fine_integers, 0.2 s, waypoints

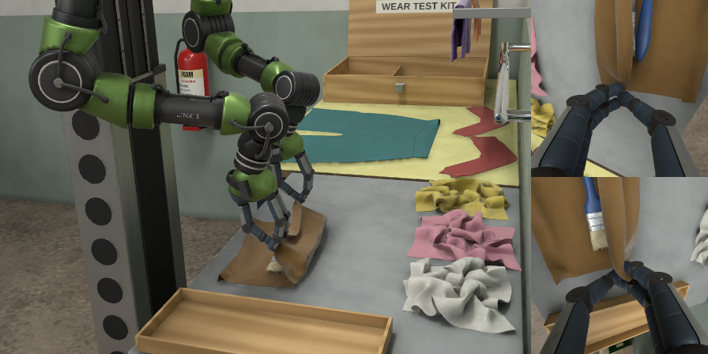R 265 -143 884, 31 0 -95, 95 5 31, 0, tips 0 -3 145, 12 5 147, -12 0 146. L 247 103 881, 30 0 -95, -95 -6 -30, 0, tips 0 7 146, 12 -4 147, -12 -4 147. Base. Camera 628 -1185 1405, -32 89 -34, 95 32 -5
26453,-14300,88376,19996,20998,3119,0,0,-319,14532,1151,457,14733,-1151,-25,14634,24710,10344,88103,-21167,20007,-3339,0,0,689,14630,1152,-435,14711,-1151,-374,14748,0,0,0

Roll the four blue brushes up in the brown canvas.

25486,-14394,87453,19825,21185,3146,0,0,1898,13209,1152,-1561,13673,-1151,-1704,13701,23844,10248,87281,-21225,19924,-3323,0,0,-1848,13122,1151,1386,13731,-1151,1646,13693,21,0,0
